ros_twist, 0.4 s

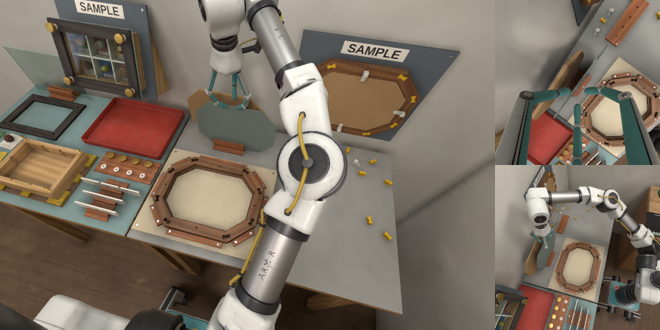R 708 -59 1082, 15 0 -99, -98 -9 -15, 34, tips 0 -23 199, 20 11 199, -20 12 199. Base. Camera 186 -238 1583, 53 13 -84, 25 -97 1

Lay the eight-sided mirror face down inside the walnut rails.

twist: {linear: {x: 0.006, y: -0.002, z: -0.001}, angular: {x: 0.03, y: 0.00, z: -0.06}}
gripper: {position: 0.034}
thumb: {thumb_x: 0.000, thumb_y: 0.000, thumb_z: 0.000}
index: {index_x: 0.000, index_y: 0.000, index_z: 0.000}
middle: {middle_x: 0.000, middle_y: 0.000, middle_z: 0.000}
cmd_vel: {linear: {x: 0.000, y: 0.000}, angular: {z: 0.000}}
